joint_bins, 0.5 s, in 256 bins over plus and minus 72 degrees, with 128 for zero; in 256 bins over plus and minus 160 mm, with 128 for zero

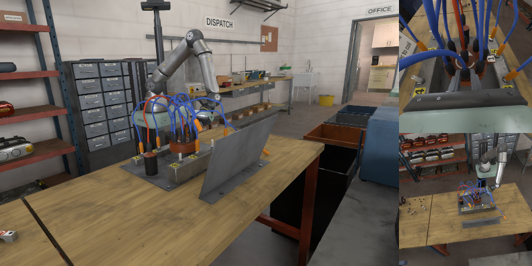R joints -24 43 -21 118 -59 46 148, 482 -129 125, 1 -80 -60, -100 -3 1, 21. Torso joints 591. Base. Camera 1258 -888 444, -66 69 -29, 73 68 -5

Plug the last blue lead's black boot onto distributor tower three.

128 128 128 128 127 127 128 84 128 128 128 128
